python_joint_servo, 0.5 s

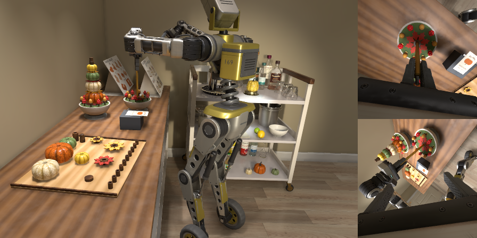R joints 86 25 -56 53 -66 96 -133, 557 -97 395, -12 75 -65, -26 -65 -71, 110. L joints 91 26 -81 69 87 -99 -73, 548 154 273, 0 0 -100, -90 44 0, 12. Torso joints 438. Base. Camera -742 1089 520, 66 -67 -34, -71 -71 4
right.servo_j([1.504, 0.441, -0.971, 0.921, -1.145, 1.677, -2.326])
right.gripper.move(0.110)
left.servo_j([1.585, 0.453, -1.419, 1.208, 1.527, -1.721, -1.278])
left.gripper.move(0.012)
torso.move(0.438)
base.move(0.000, 0.000, 0.000)

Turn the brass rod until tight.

right.servo_j([1.499, 0.440, -0.965, 0.923, -1.151, 1.678, -2.326])
left.servo_j([1.580, 0.454, -1.419, 1.208, 1.524, -1.719, -2.393])
left.gripper.move(0.008)
torso.move(0.440)
